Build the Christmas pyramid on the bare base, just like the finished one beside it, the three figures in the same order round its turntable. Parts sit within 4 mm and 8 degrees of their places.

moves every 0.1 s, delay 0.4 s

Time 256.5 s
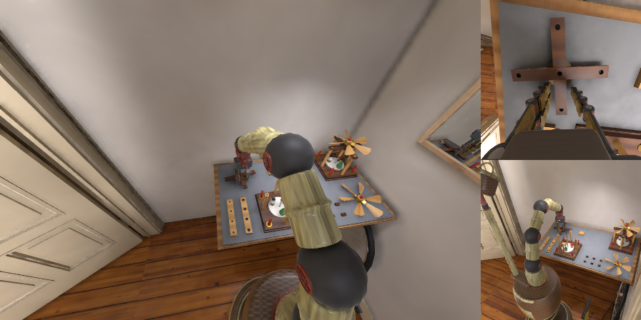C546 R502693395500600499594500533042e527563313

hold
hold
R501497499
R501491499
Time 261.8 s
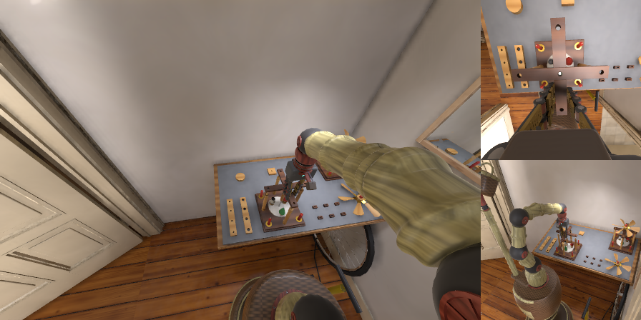C546 R552644342500600500599500516025e548532246

R501506498
R501502498
R500501498
R500501499
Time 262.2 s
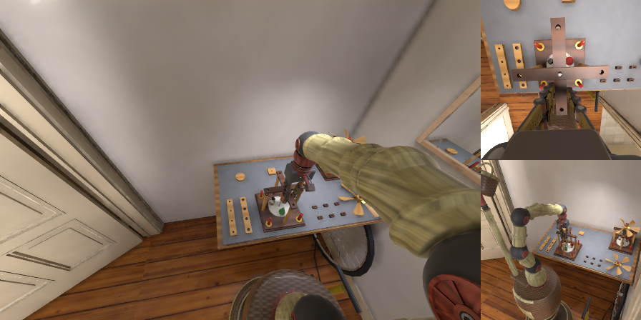C546 R552648342500600499599500516025e548533248

R501501499
R502501499
R502502498
R501503499
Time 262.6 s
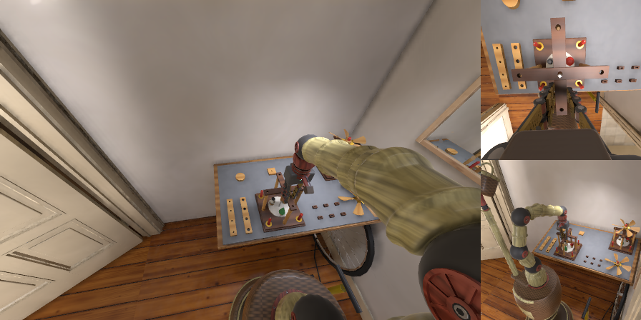C546 R552650342500600499599500516025e548533249

R500504499
R500504499
R501502499
hold
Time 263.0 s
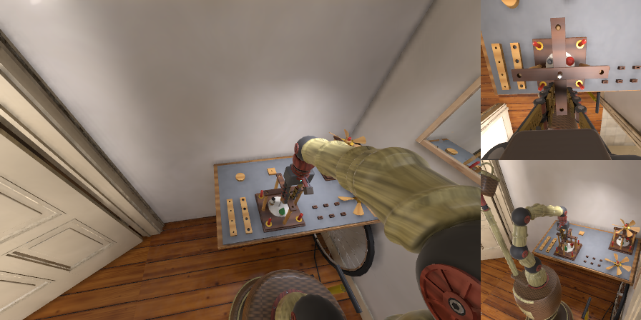C546 R552652341500600499599500516025e548533250

hold
R501500499500500500514
hold
hold
